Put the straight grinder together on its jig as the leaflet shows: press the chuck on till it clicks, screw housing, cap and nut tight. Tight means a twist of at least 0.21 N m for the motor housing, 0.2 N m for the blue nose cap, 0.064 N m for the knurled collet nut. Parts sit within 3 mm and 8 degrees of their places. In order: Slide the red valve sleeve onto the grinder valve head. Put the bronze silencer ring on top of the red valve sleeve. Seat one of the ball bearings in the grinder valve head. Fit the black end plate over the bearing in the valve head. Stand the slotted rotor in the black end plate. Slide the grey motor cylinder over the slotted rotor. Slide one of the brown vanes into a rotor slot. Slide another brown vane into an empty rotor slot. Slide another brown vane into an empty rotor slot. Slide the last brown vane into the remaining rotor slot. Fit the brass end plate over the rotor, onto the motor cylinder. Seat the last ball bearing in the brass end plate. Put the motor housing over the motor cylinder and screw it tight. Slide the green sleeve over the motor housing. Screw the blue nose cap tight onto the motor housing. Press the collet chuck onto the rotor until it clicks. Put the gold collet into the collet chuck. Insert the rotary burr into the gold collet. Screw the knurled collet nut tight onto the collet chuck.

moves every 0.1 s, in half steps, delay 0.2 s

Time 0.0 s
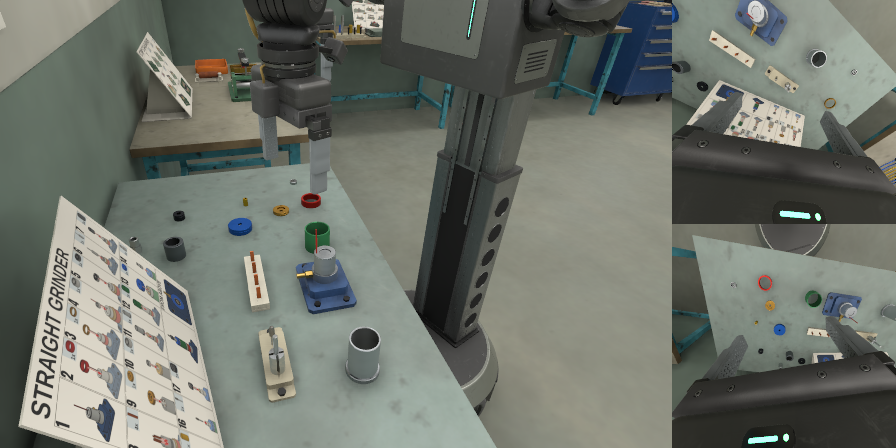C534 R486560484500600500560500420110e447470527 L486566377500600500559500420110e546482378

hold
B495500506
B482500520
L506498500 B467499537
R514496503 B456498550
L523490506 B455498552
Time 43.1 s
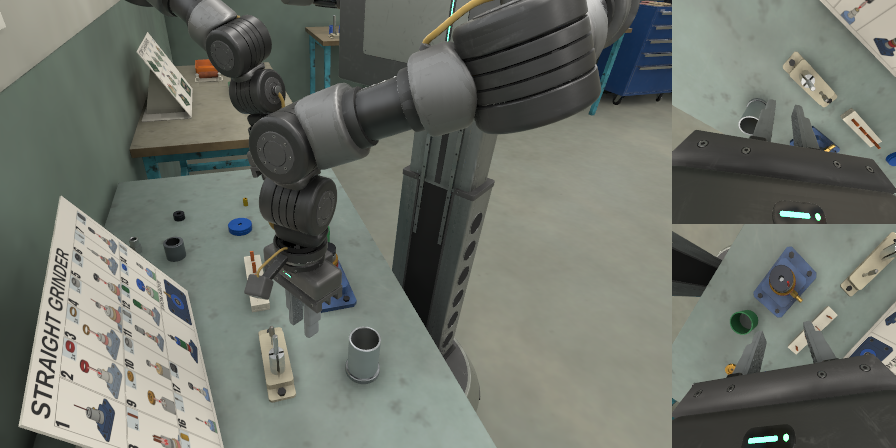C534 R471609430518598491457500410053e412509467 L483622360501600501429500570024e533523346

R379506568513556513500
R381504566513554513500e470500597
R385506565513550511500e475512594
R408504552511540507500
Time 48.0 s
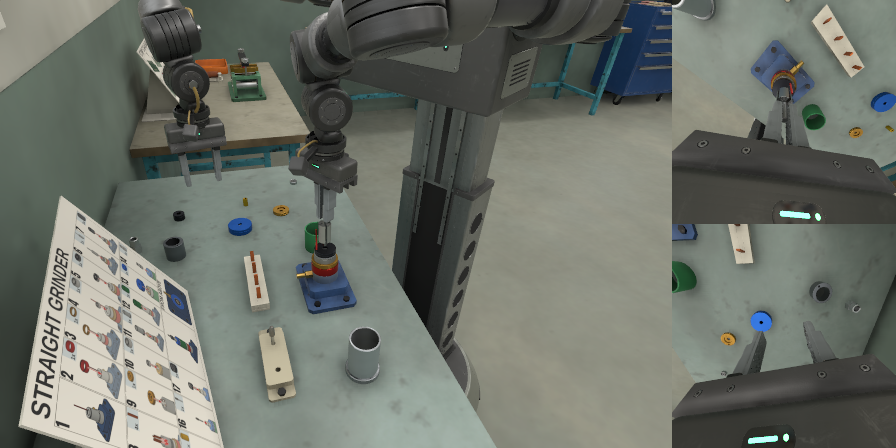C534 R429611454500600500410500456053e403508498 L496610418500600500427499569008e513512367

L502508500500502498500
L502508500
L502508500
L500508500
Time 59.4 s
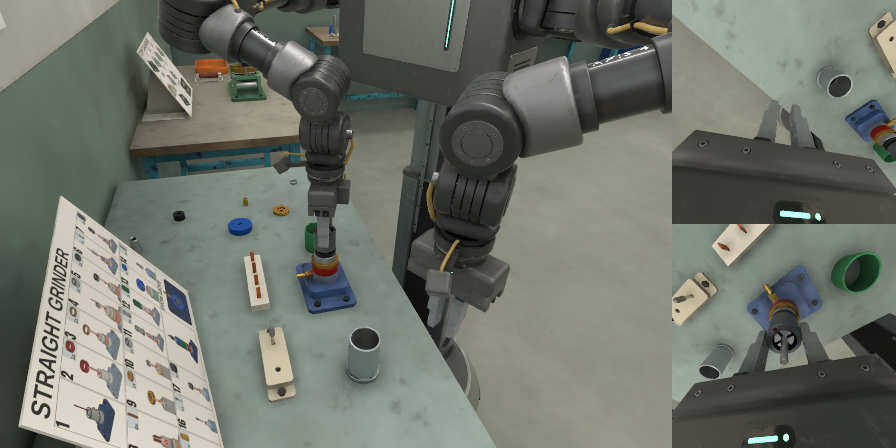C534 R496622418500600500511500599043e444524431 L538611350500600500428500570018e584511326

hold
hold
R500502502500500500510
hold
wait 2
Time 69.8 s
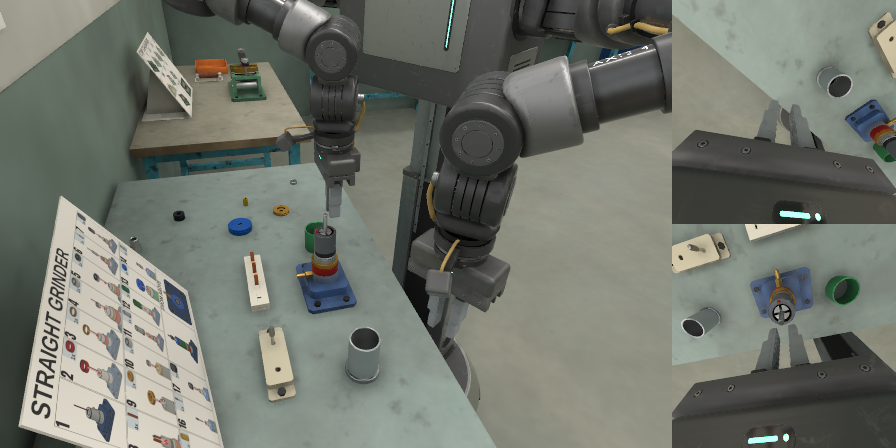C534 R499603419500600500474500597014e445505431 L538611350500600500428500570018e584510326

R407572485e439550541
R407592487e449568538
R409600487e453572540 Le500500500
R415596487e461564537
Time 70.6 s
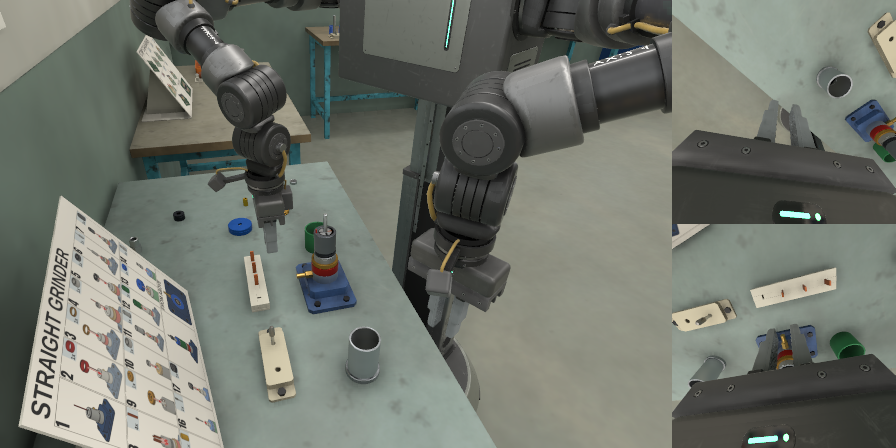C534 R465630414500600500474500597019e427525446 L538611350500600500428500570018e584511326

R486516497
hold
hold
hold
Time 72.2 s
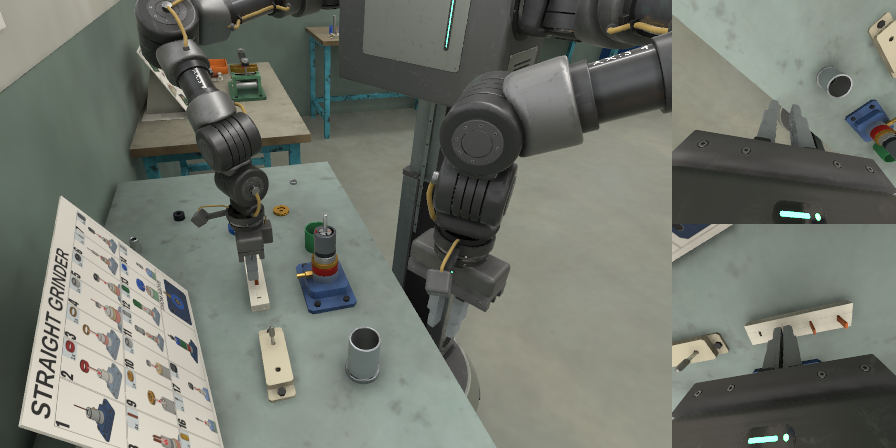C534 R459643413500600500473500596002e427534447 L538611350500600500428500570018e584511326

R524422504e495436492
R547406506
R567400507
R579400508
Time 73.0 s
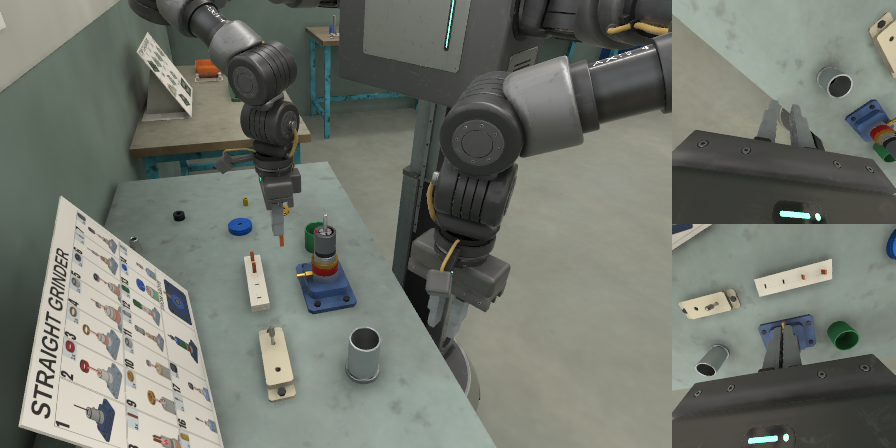C534 R478612415500600499473500596002e433510440 L538611350500600500428500570018e584511326

R559446507
R539480505
R518498503
R504502502
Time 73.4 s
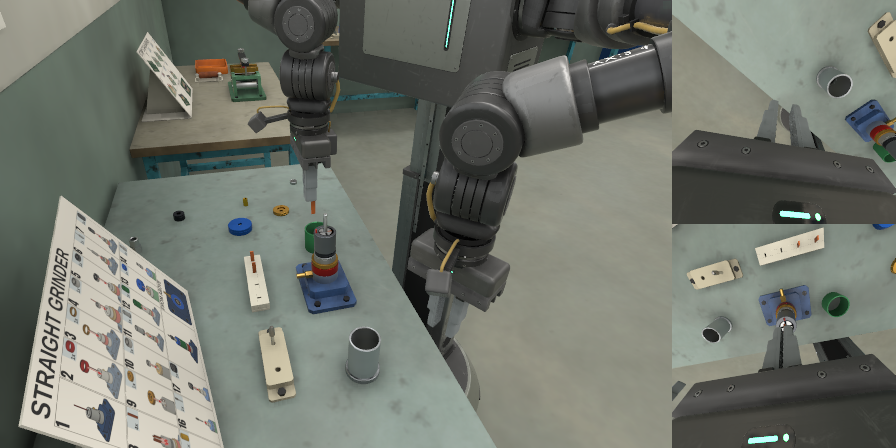C534 R491598417500600500473500596002e441500435 L538611350500600500428500570018e584511326

hold
hold
hold
R502520500500502500500
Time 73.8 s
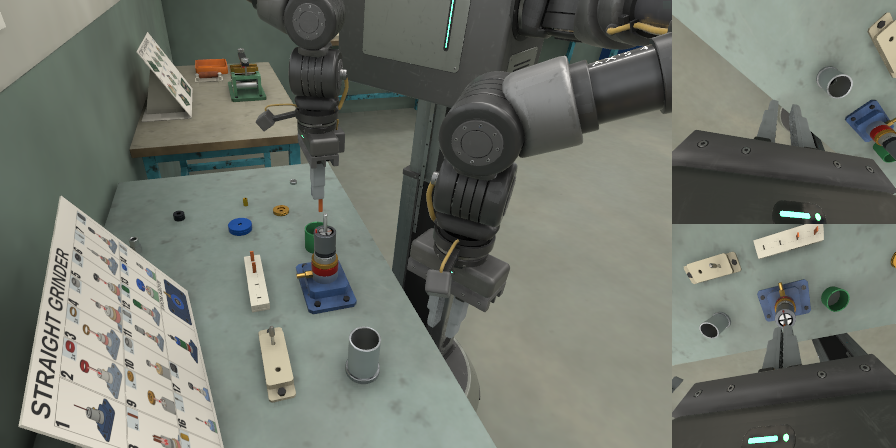C534 R492598417500600500474500596002e441501434 L537611350500600500428500570018e584511326

R500542500
R500554500
R500548500
R500530500
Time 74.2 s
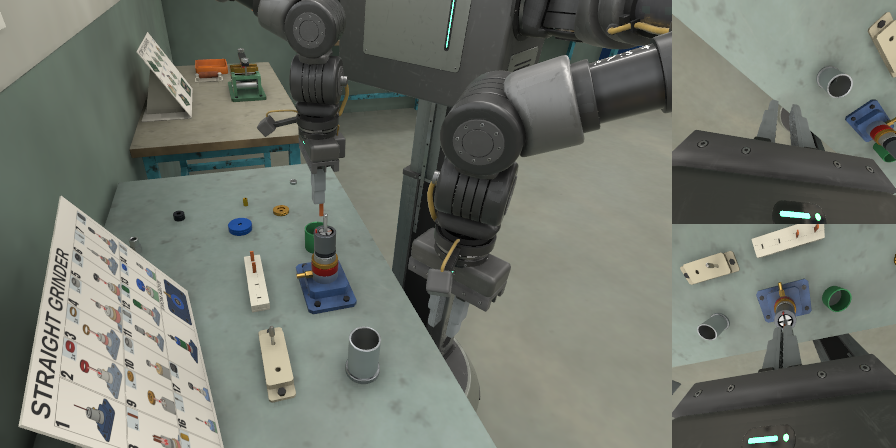C534 R492603417500600500474500597002e441507433 L538611350500600500428500570018e584511326

hold
hold
hold
hold
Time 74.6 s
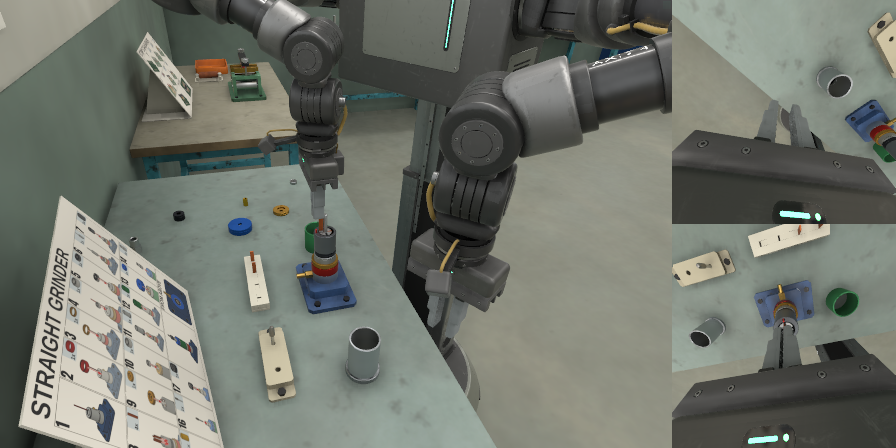C534 R492608417500600500474500597002e441510433 L538611350500600500428500570018e584511326

R500502500
R500504500
R500506502
R500508502
R500508500
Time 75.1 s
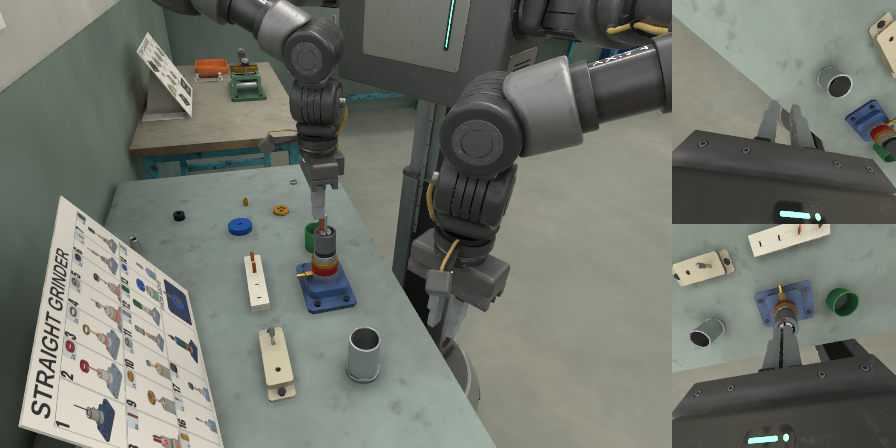C534 R492609417500600500474500597002e441510433 L538611350500600500428500570018e584511326

R500508500
R500508500
R500510500
R500512500
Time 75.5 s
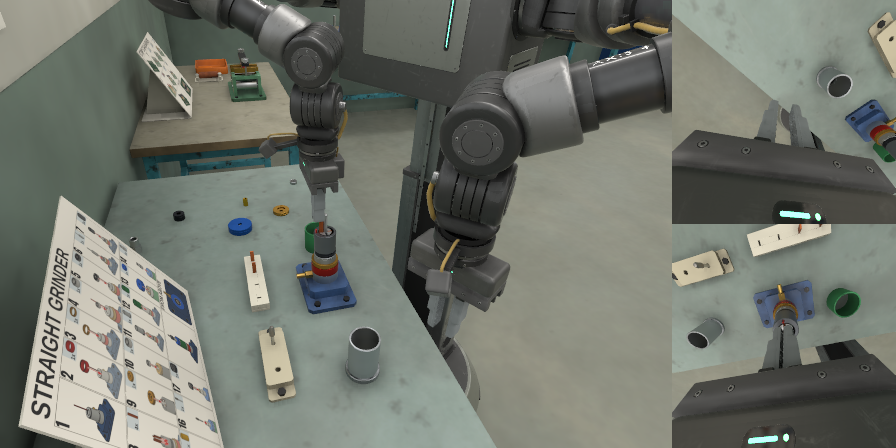C534 R492611417500600500474500597002e442512433 L538611350500600500428500570018e584511326

R500512502
R500512502
R500510500
R500510500
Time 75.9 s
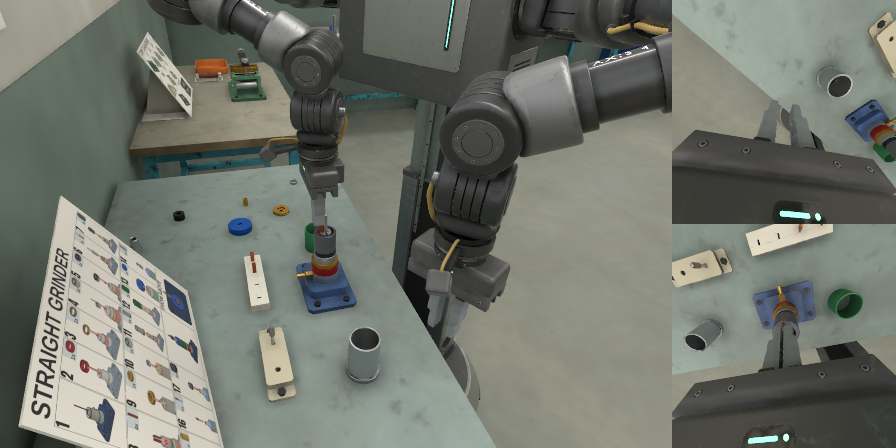C534 R492613417500600500474500597002e442514432 L538611350500600500428500570018e584511326

R500510500
R500510500
hold
hold
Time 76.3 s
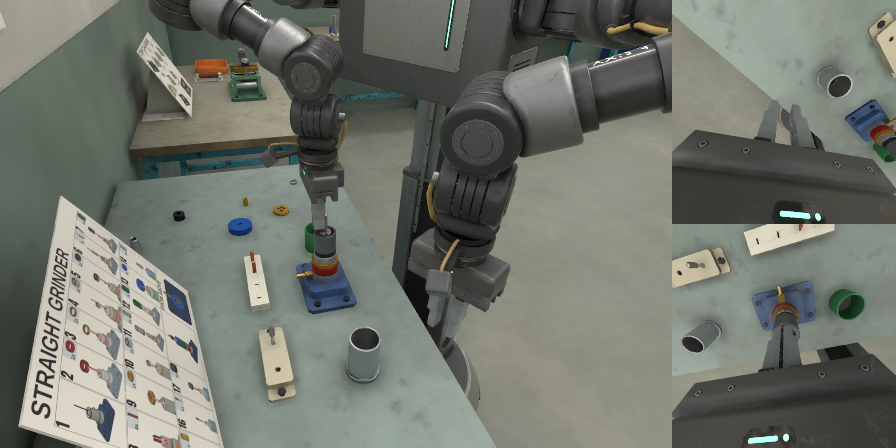C534 R493615417500600500474500597002e442516432 L538611350500600500428500570018e584511326

hold
R500500502500500500512
hold
hold
hold
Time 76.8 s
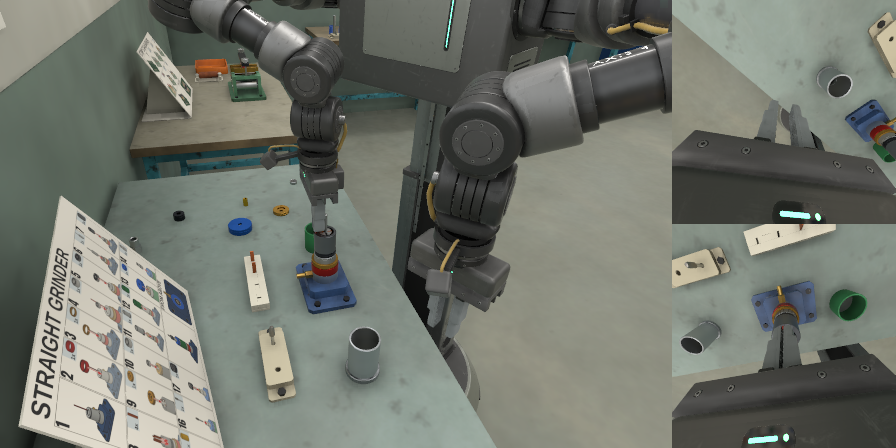C534 R493616417500600500474500597007e442516432 L538611350500600500428500570018e584511326

R500486500
R500464500
R498438500
R496416500e491424513
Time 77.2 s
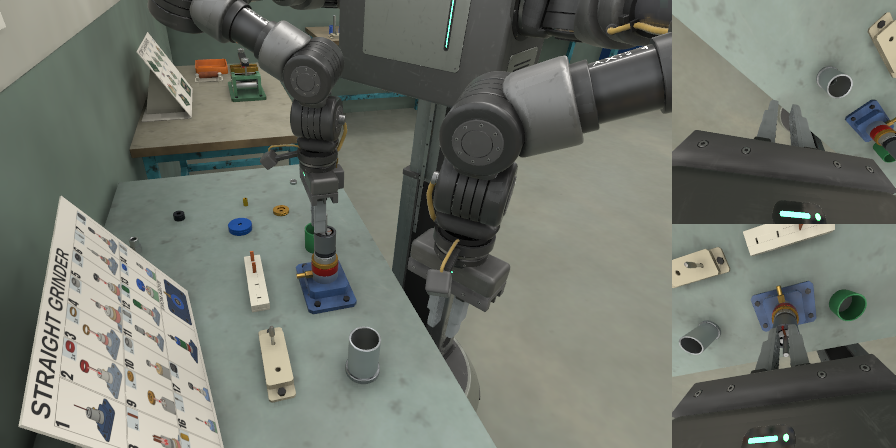C534 R493614417500600500474500597014e442514432 L537611350500600500428500570018e584511326

R478436504500500500505e480438522
R449486510
R427540516
R421576516
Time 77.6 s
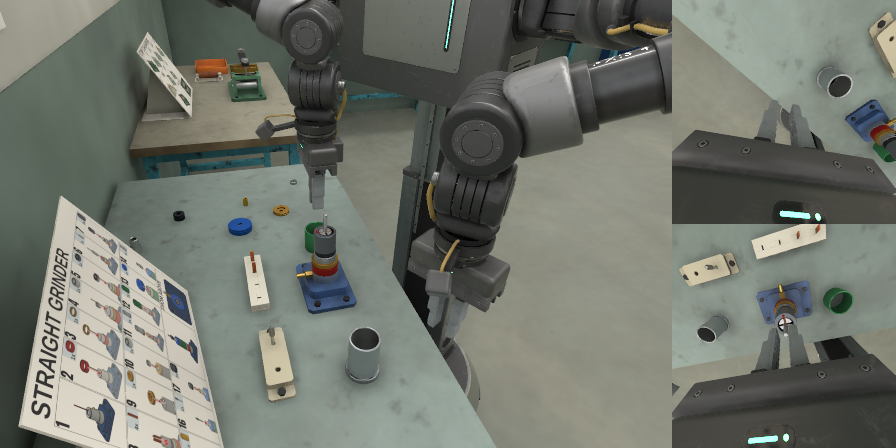C534 R490601417500600500474500597014e437504437 L538611350500600500428500570018e584510326

R425594516
R429598514500498500500
R433594513e463566541
R435590513e469560541
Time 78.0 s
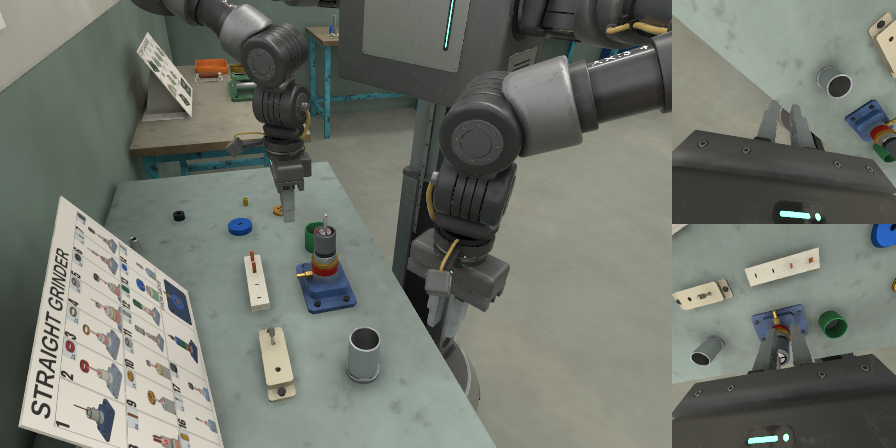C534 R474616420501600500474500597019e427518445 L537611350500600500428500570018e584511326

R443578513e475550536
R455560510
R472536506
R490514503
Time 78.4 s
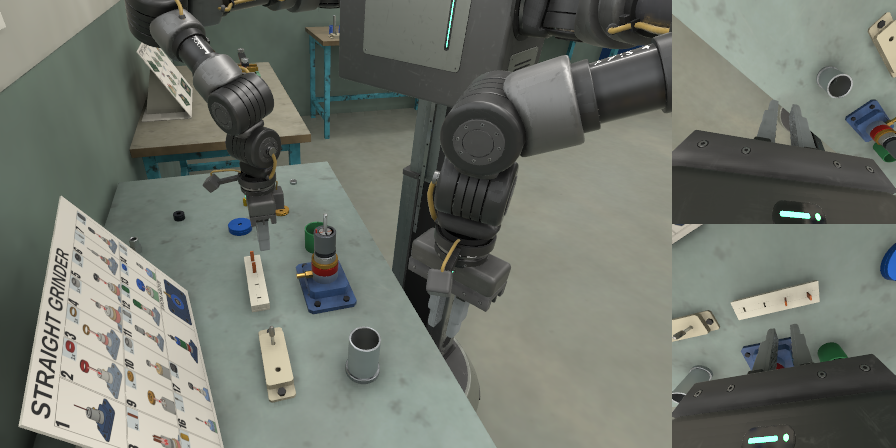C534 R462633423500600501473500596019e422528452 L538611350500600500428500569018e584511326

hold
hold
hold
R500514500
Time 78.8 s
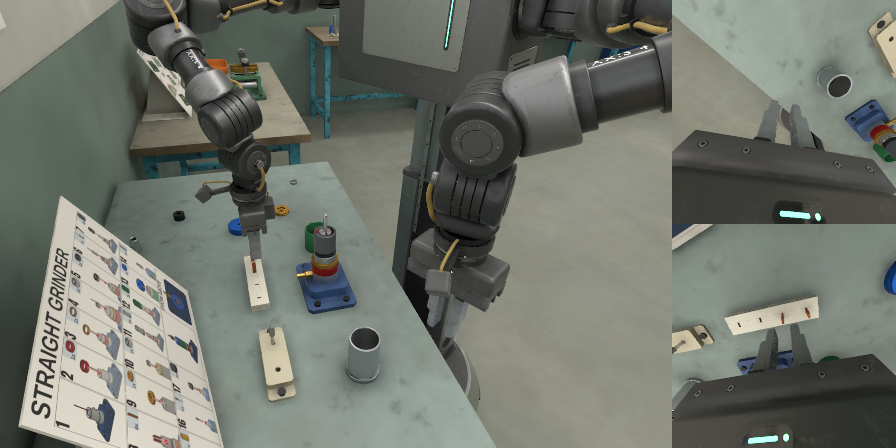C534 R460637424500600500473500596019e421529453 L538611350500600500428500570018e584511326

R500528500
R500532500
R500526500
R500518500
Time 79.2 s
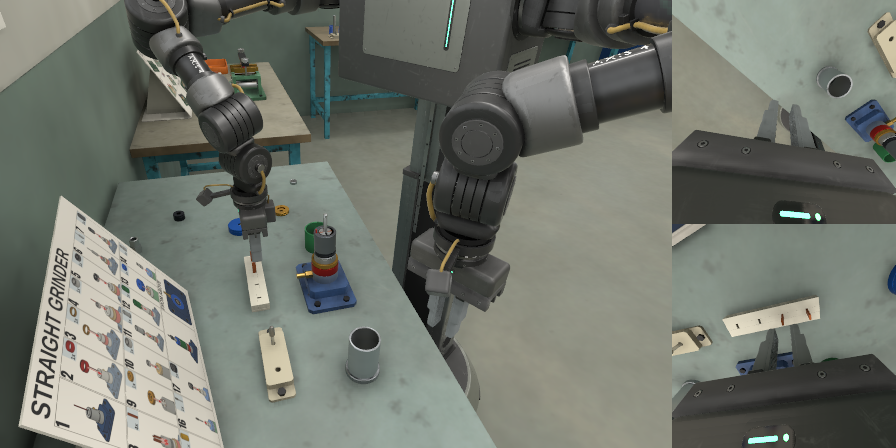C534 R460640424500600500473500596019e422533453 L537611350500600500428500570018e584511326

R500508500498500500481
R500502500
R500500502500500500500
hold
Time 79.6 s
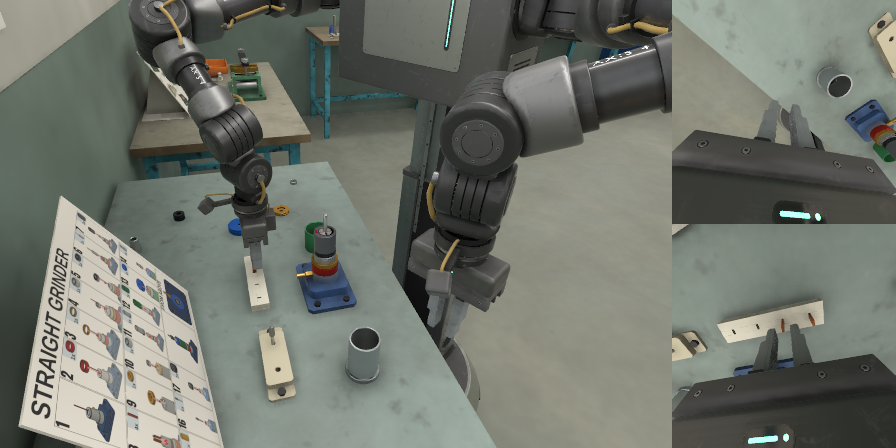C534 R460643423500600500473500596008e422535454 L538611350500600500428500570018e584511326

R500496500
R502476500
R506452500500494500500
R526432498500468500500
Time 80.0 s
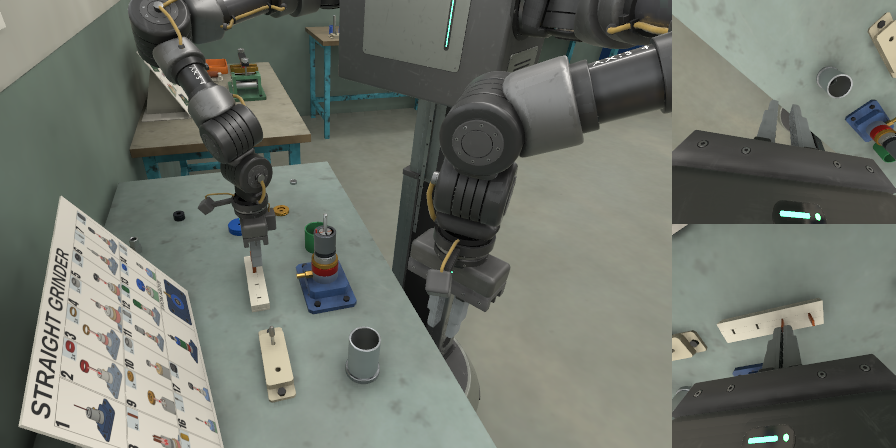C534 R460643424500600500473500596002e422534454 L538611350500600500428500570018e584511326

R548422498500438500500e519434464
R564418497500420500500e532428453
R568418497500414500500e540424449
R570420496502414500500e544424452
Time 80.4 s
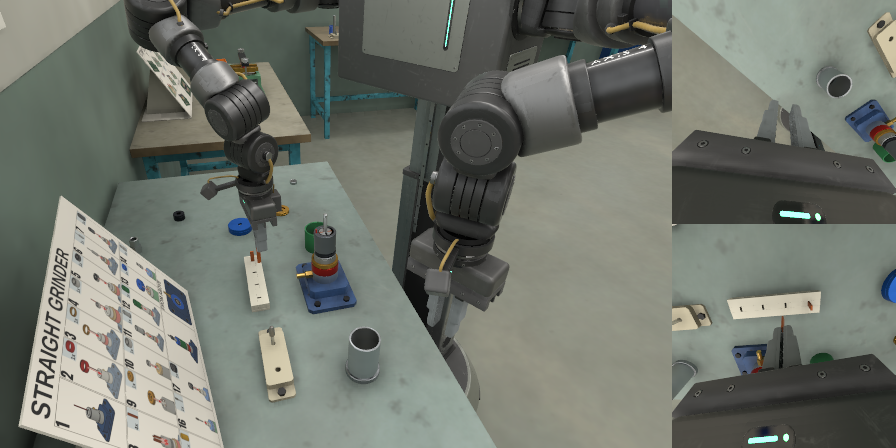C534 R466629423500600499448501585002e425521448 L537611350500600500428500570018e584511326

R568420497500414500500e547430458
R568420499500414500500e551432462
R568420499500414500500e553428466
R566424497502416500500
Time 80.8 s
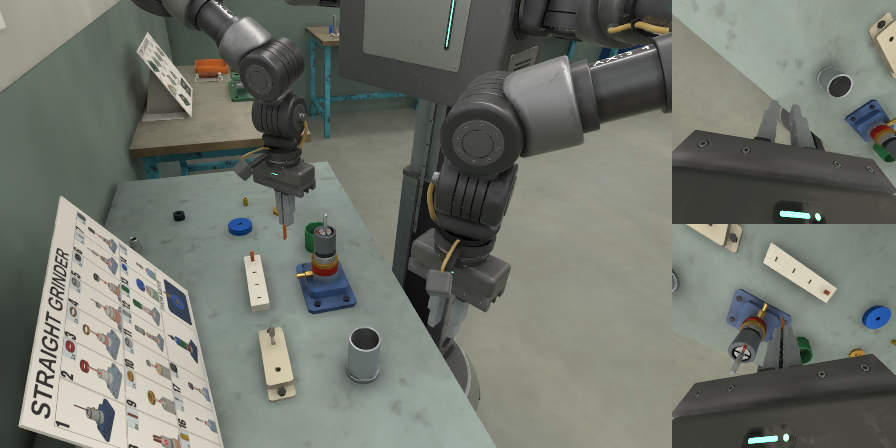C534 R480612422500600499408500540002e434506439 L538611350500600500428500570018e584511326

R560432497502422500500
R544460498500444500500
R526490498500466500500
hold
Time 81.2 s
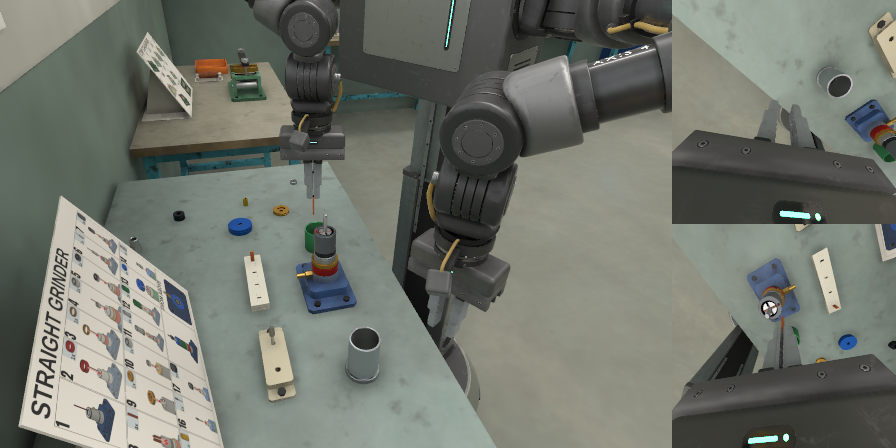C534 R493598422500600500401500484002e444494434 L538611350500600500428500570018e584511326

hold
hold
hold
hold
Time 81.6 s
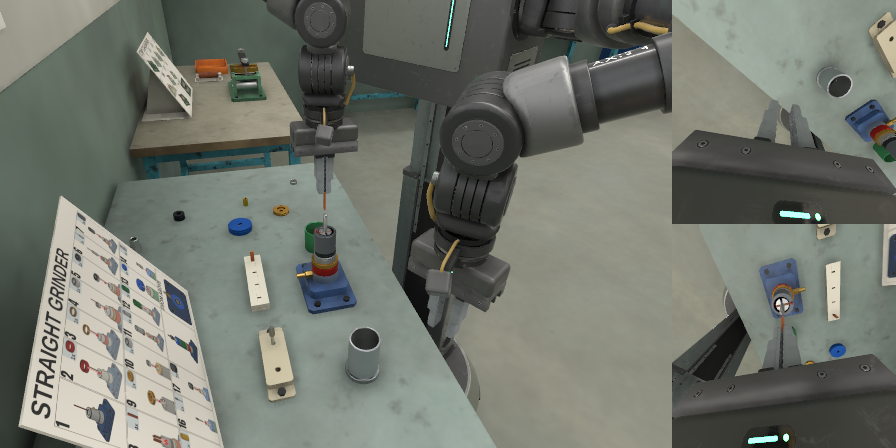C534 R495598421500600500403500474002e445495433 L537611350500600500428500570018e584511326

R500520502
R500540504500504500500
R500552504
R500548500
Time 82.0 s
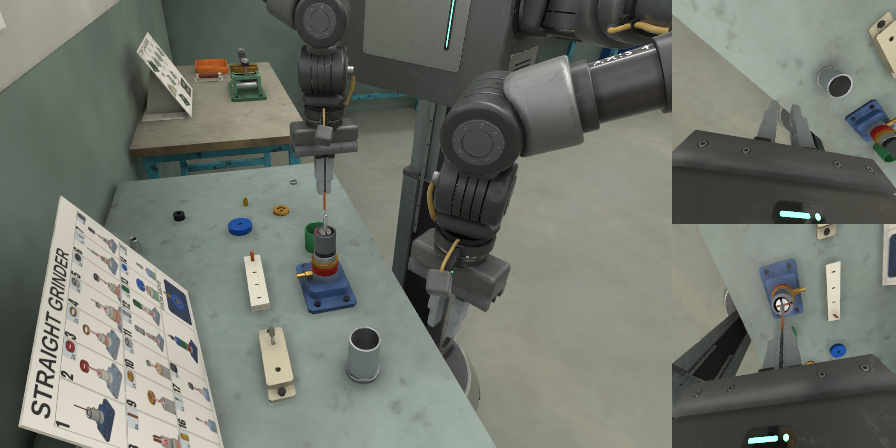C534 R495600422500600501403500475002e445498432 L538611350500600500428500570018e584511326

R500532500
hold
hold
hold
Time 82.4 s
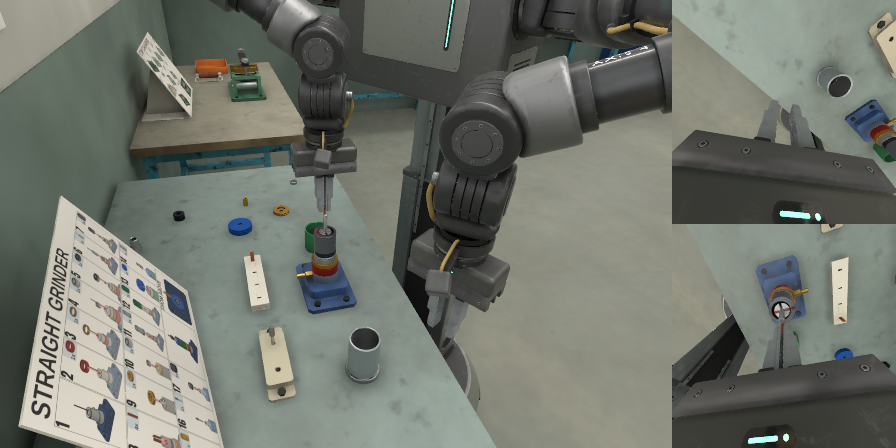C534 R495608422500600500403500476002e445505431 L537611350500600500428500570018e584511326

hold
hold
R500504500
R500506500
R500508500
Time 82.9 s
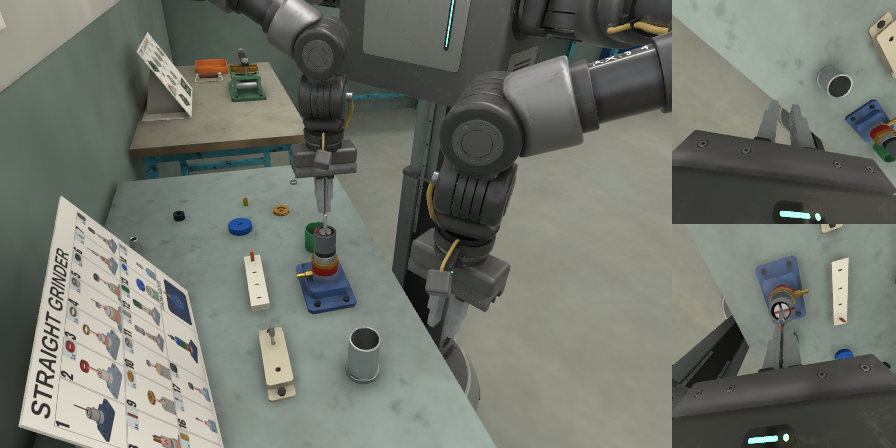C534 R495608422500600500403500476002e445505431 L538611350500600500428500570018e584511326

R500508500
R500508500
R500508500
R500508500
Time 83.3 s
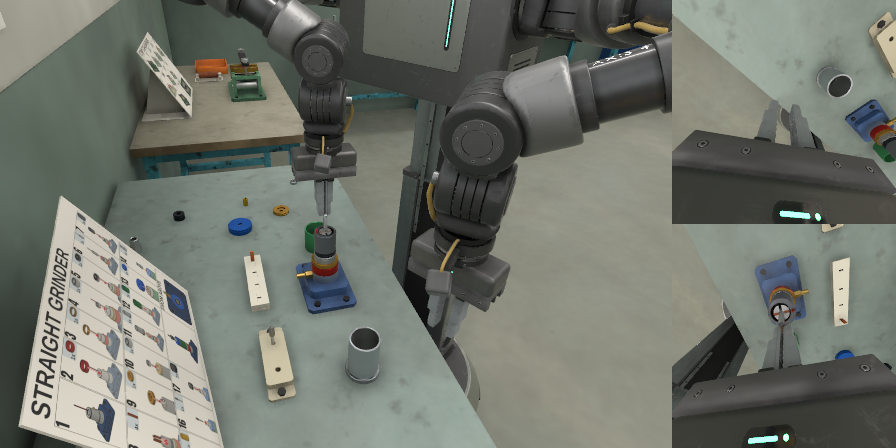C534 R495610422500600500403500476002e445506431 L538611350500600500428500570018e584511326

R500510500
R500512500
R500512500
R500512500
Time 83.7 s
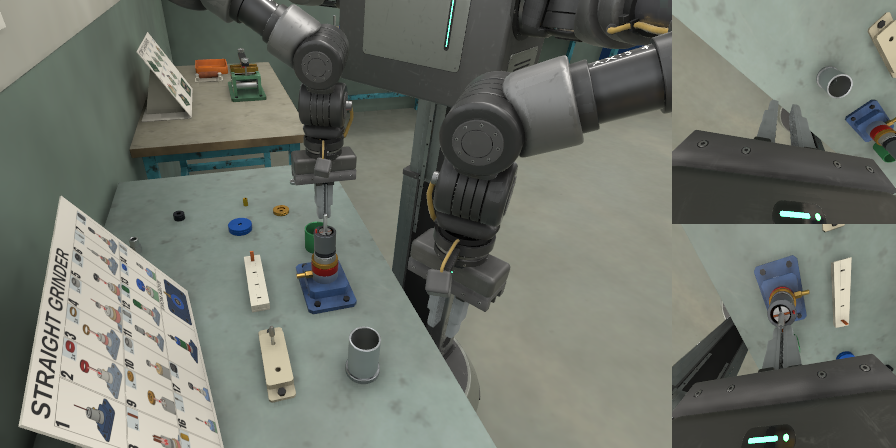C534 R495612422500600500403500476002e445508430 L538611350500600500428500570018e584511326

R500512500e502504498
R500512500
R500510500
R500512500
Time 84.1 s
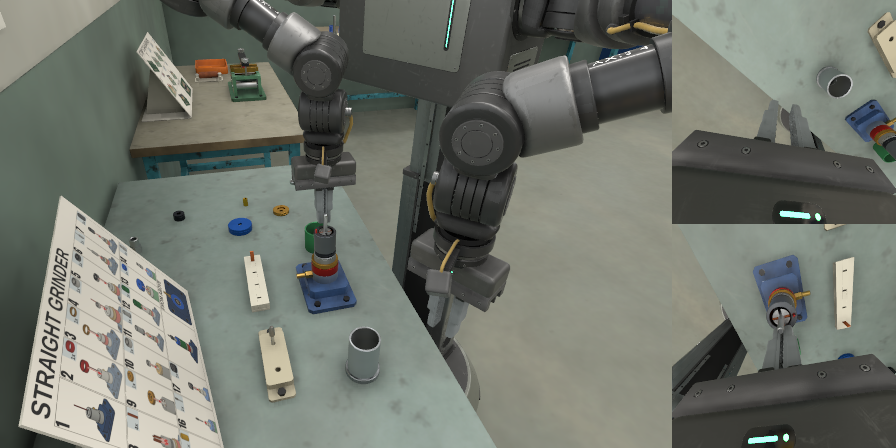C534 R495615422500600500403500476002e446510430 L538611350500600500428500570018e584511326

R500512500
R500510500
R500506502
R500504502
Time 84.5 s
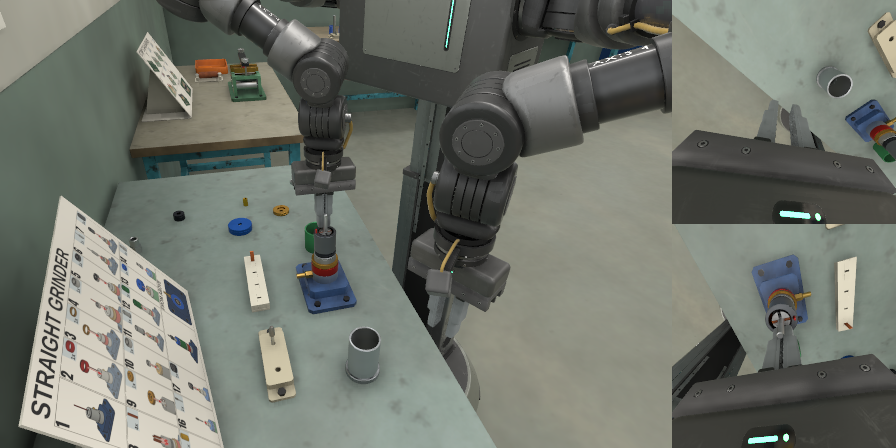C534 R495617422500600500403500476002e446512430 L538611350500600500428500570018e584511326

hold
hold
hold
R500500500500500500512
hold
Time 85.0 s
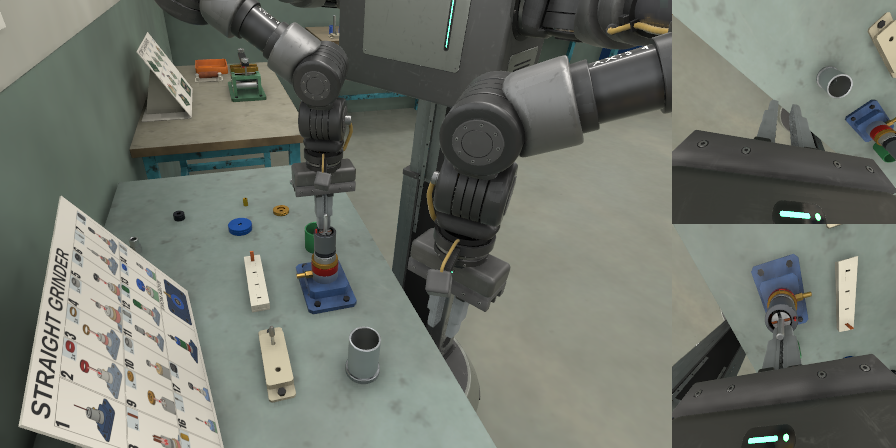C534 R495618422500600500403500476002e446512430 L538611350500600500428500570018e584511326

hold
hold
R500484500
R500456500
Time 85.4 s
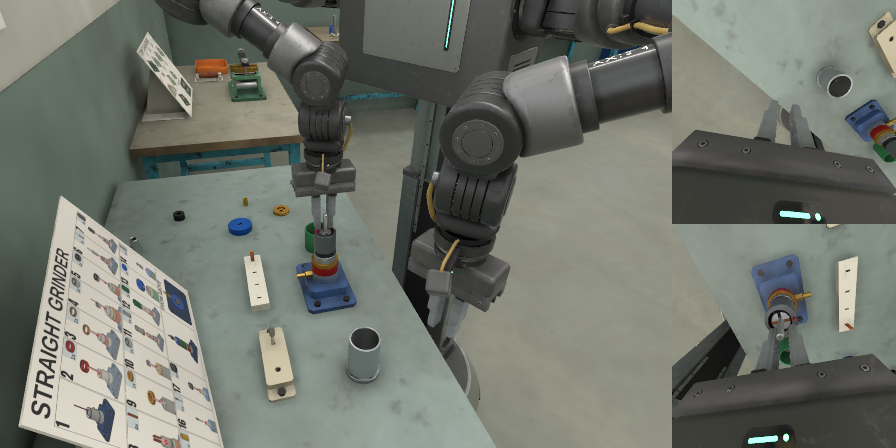C534 R495618422500600500403500476014e446512430 L538611350500600500428500570018e584511326

R498426500500502500500
R494406502500508500500
R477424508500528500505
R449472516500558500500e457472538
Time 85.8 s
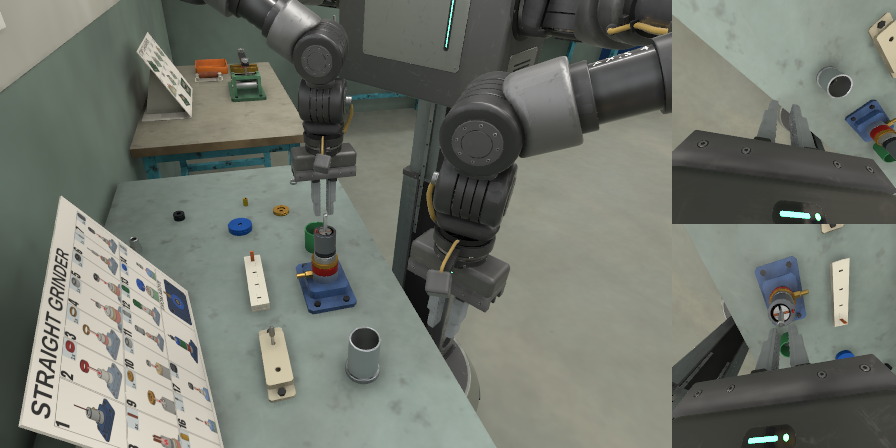C534 R494605422500600500402500478014e444501432 L538611350500600500428500570018e584511326

R426530524500584500500e437522543
R414572525500596498500e430564548
R412596525500600498500e426588554
R414602527500600500500e431590560
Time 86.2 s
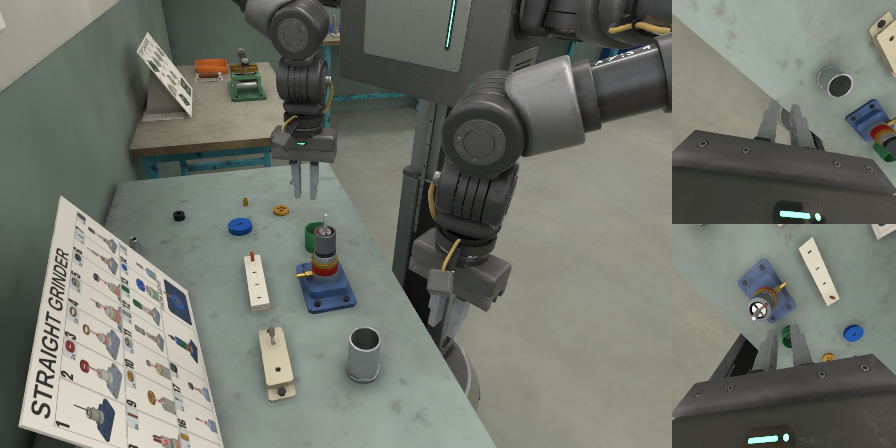C534 R482607425500600500404500529019e433503440 L538611350500600500428500570018e584511326

R418600527500596500500e443588563
R420596526500594502500
R428584524500584502500
R445562516500562500500
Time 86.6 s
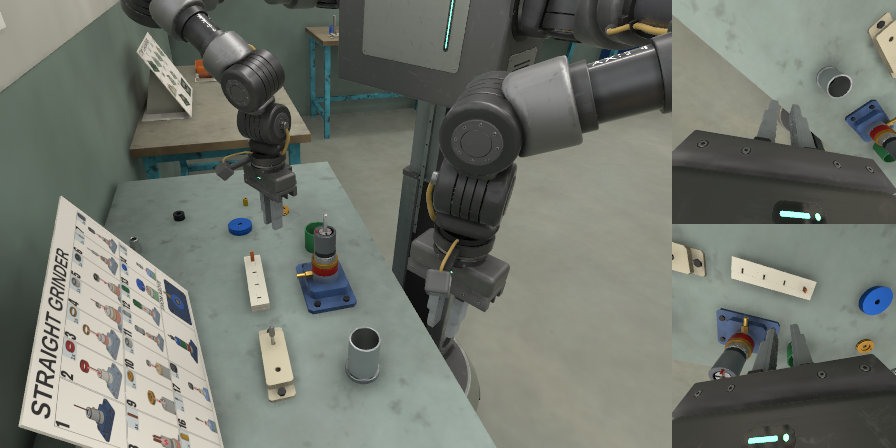C534 R465627431500600500445500583019e421521453 L538611350500600500428500570018e584511326

R465538511500538500500e481538538
R486518503500518500500e490522521
R498504500
hold
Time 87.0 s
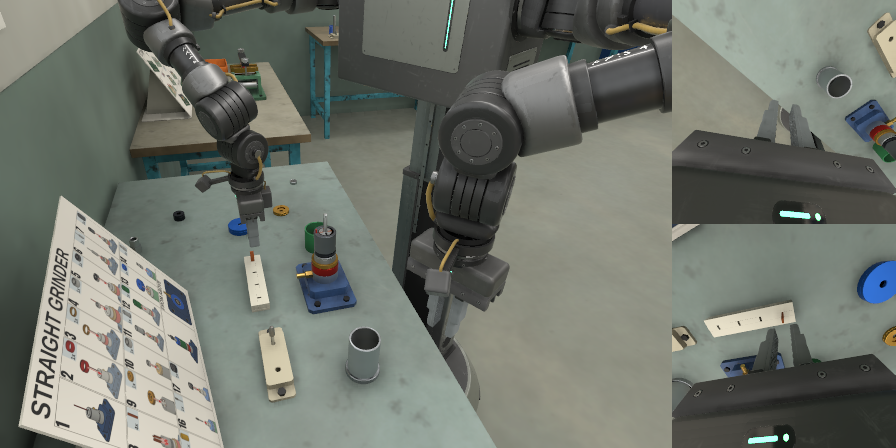C534 R457637433500600500473500596019e416530461 L537611350500600500428500570018e584510326

hold
R500512498
R502526500
R502532500
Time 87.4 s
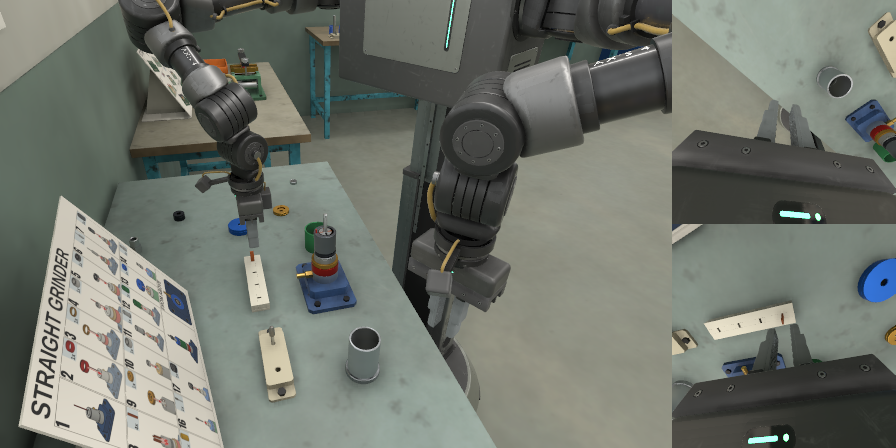C534 R457637433500600500473500596019e416531461 L538611350500600500428500570018e584511326

R502528500
R500518500
R500508502
hold
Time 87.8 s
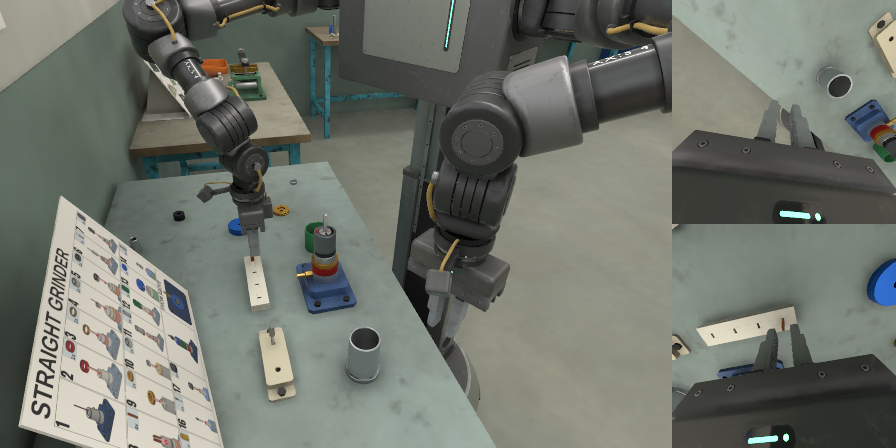C534 R457643433500600500473500596019e417535461 L538611350500600500428500570018e584511326

hold
R500500500498500500481
hold
hold
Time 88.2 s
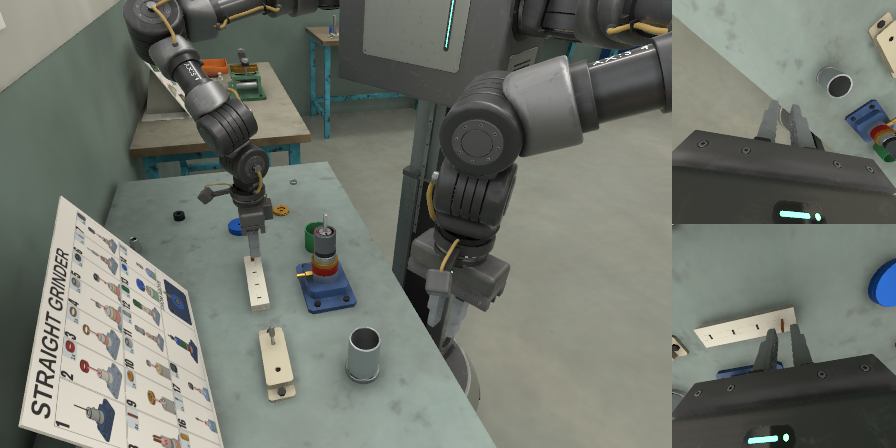C534 R457643433500600500473500596019e417535461 L538611350500600500428500570018e584511326

hold
R500496500
R500478500
R500456500
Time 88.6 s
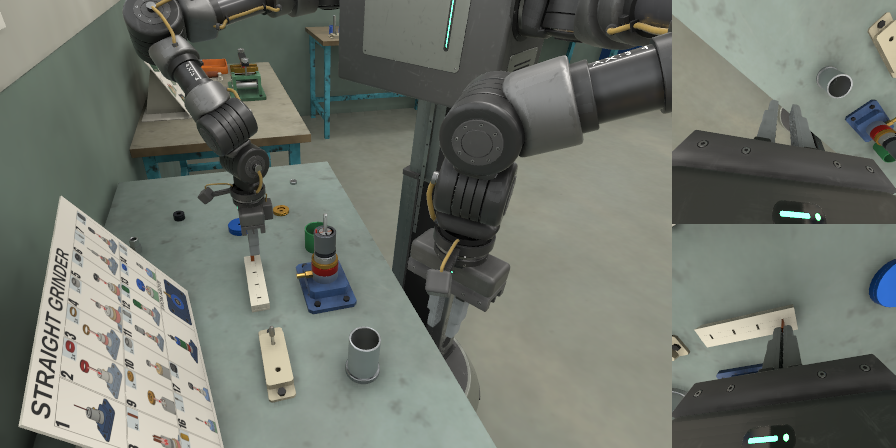C534 R457643433500600499473501596002e417535461 L538611350500600500428500570018e584511326

R500434500
R502422500
R502432500e499440492
R500450500e500456496
